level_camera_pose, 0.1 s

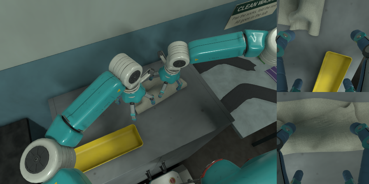R 126 672 443, -7 99 11, 94 10 -34, 112, tips 0 -63 123, 63 0 123, 0 62 123, -62 0 124. L 0 604 313, 13 99 6, 99 -13 -5, 115, tips 0 64 124, 64 0 123, 0 -64 123, -64 0 123. Camera 771, 1 86 51, 100 -2 0
R532668361493599511594510466112t500500500i500500500m500500500r500500500 L500651328513599506599487495115t500500500i500500500m500500500r500500500

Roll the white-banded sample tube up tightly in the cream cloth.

R534671356497600503594504467112
